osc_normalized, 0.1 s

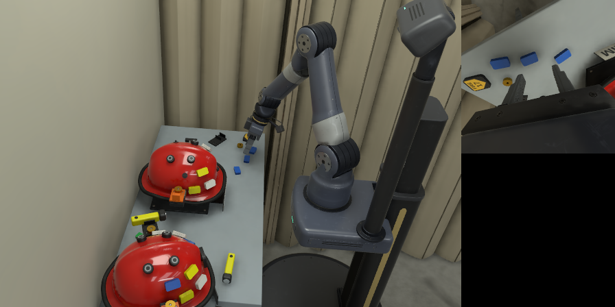R 340 -250 70, 29 9 -95, 11 99 12, 54. Base. Camera 362 1166 1125, 2 -79 -61, -100 -7 5

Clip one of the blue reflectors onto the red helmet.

[-0.022, -0.014, -0.022, -0.057, 0.008, 0.006, 0.02, 0.000, 0.000, 0.000]
